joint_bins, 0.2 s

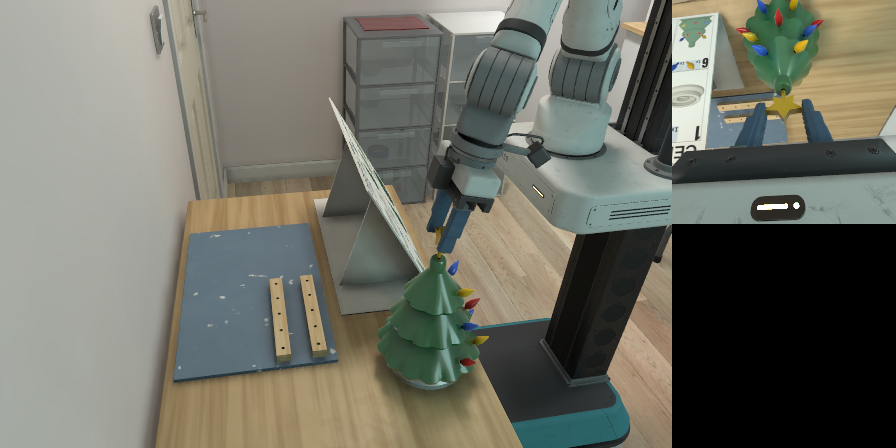R joints -45 28 103 -14 41 57, 479 374 1060, 23 0 -97, 2 100 0, 40. Torso joints 586. Base. Camera 732 964 1494, -14 -82 -56, -99 17 0

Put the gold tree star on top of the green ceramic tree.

128 129 128 128 127 129 3 128 128 128 128
